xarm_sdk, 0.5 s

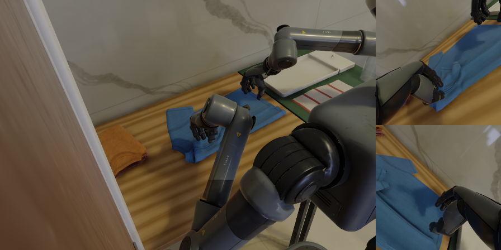R 548 -86 91, 0 0 -100, 99 14 0, 42, tips 17 17 123, 26 77 124, 6 76 125, -15 77 121. L 452 173 82, 0 -2 -100, -100 1 0, 9, tips 17 -34 124, 25 -59 125, 6 -59 125, -14 -60 121. Base. Camera -166 513 766, 68 -30 -66, -48 -87 -10
right.set_servo_cartesian([548.4, -85.5, 91.4, 179.9, 0.2, 98.1])
right.set_gripper_position(376)
right.move_thumb(17.1, 17.4, 123.3)
right.move_index(26.2, 76.5, 124.5)
right.move_middle(5.6, 76.4, 124.7)
right.move_ring(-15.2, 76.7, 121.1)
left.set_servo_cartesian([452.3, 172.6, 81.8, -179.8, -1.0, -90.8])
left.set_gripper_position(76)
left.move_thumb(16.9, -34.0, 123.8)
left.move_index(24.6, -59.3, 124.8)
left.move_middle(5.6, -58.8, 124.7)
left.move_ring(-13.7, -59.7, 121.3)
base.move(0.0, 0.0, 0.0)

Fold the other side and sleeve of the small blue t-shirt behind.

right.set_servo_cartesian([548.8, -81.6, 90.7, 179.9, 0.2, 98.6])
right.set_gripper_position(378)
right.move_thumb(17.2, 17.2, 123.3)
right.move_index(26.1, 76.7, 124.5)
right.move_middle(5.6, 76.1, 124.6)
right.move_ring(-15.1, 76.9, 121.1)
left.set_servo_cartesian([450.7, 176.2, 81.6, -179.9, -1.0, -90.2])
left.set_gripper_position(72)
left.move_thumb(17.0, -34.0, 123.8)
left.move_index(24.7, -59.5, 124.8)
left.move_middle(5.6, -58.7, 124.7)
left.move_ring(-14.1, -59.6, 121.3)
base.move(0.2, 0.0, -0.1)
